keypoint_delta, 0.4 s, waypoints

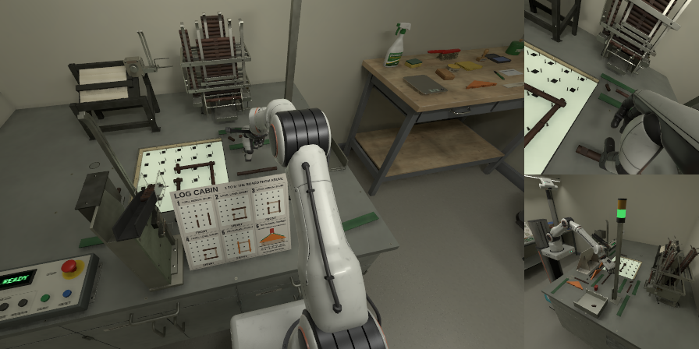R -70 756 819, -12 99 -10, -13 8 99, 12, tips 25 43 154, 25 91 157, 9 62 105, -14 57 94, -31 55 85. Base. Head -12 47. Camera 1641, 0 73 68, 100 0 0

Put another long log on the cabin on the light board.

R460559448578500531570495539t500500500i500500500m500500500r500500500l501500499 B500500500 E501500
